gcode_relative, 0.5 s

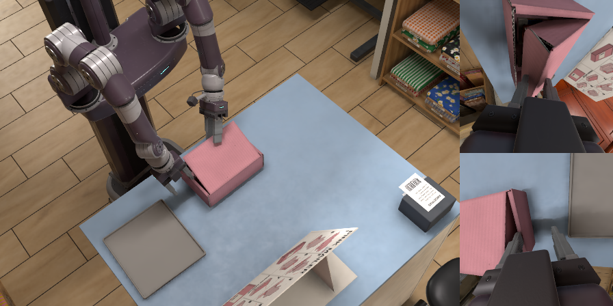R 426 -146 80, 19 20 -96, -8 -97 -22, 60. L 411 23 134, 40 -49 -78, 87 -6 48, 33. Base. Camera 1225 -617 1584, -42 36 -83, 73 68 -7

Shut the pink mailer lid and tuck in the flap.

T1 G91 G1 X0.0 Y0.0 Z0.0 A0.0 B0.0 C0.0 S60.1
T2 G91 G1 X-7.2 Y0.5 Z-18.1 A-0.4 B-8.5 C0.5 S31.3
